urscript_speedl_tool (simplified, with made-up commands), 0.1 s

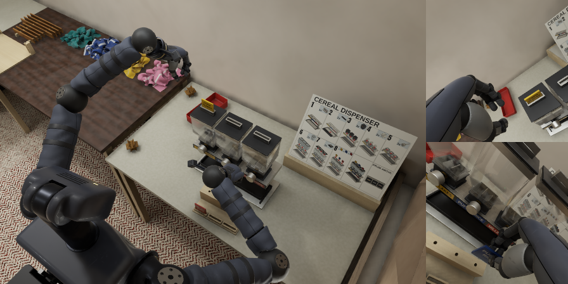R 4 1081 659, 0 100 -1, 55 1 83, 0, tips 15 39 124, 24 54 125, 6 54 125, -10 42 56, -22 42 51. L -150 757 904, 1 100 0, -60 0 -80, 20, tips 15 -29 124, 24 -64 125, 6 -65 125, -10 -41 66, -21 -39 60. Base. Camera 1337, -4 78 62, 100 5 0

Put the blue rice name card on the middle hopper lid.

right: speedl(in_tool([0.055, 0.090, -0.206, 0.00, 0.01, 0.06]), a=5)
right: rq_move(255)
right: set_thumb([0.000, 0.000, 0.000])
right: set_index([0.000, 0.000, 0.000])
right: set_middle([0.000, 0.000, 0.000])
right: set_ring([0.000, 0.000, 0.000])
right: set_little([0.000, 0.000, 0.000])
left: speedl(in_tool([0.000, 0.000, 0.000, 0.00, 0.00, 0.00]), a=5)
left: rq_move(201)
left: set_thumb([0.000, 0.000, 0.000])
left: set_index([0.000, 0.000, 0.000])
left: set_middle([0.000, 0.000, 0.000])
left: set_ring([0.000, 0.000, 0.000])
left: set_little([0.000, 0.000, 0.000])
set_base([0.000, 0.000, 0.00])
